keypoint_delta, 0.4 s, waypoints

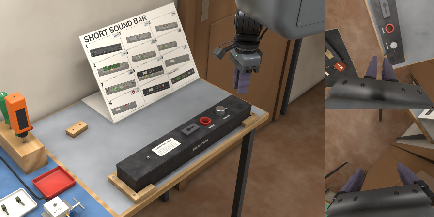R 360 598 1525, 0 100 0, -100 0 -9, 94. L 228 645 1005, 0 100 0, -26 0 97, 19. Base. Camera 835, 0 58 81, 100 0 0

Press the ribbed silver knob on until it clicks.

R500500500 L504509497489500539510500459 B500500500
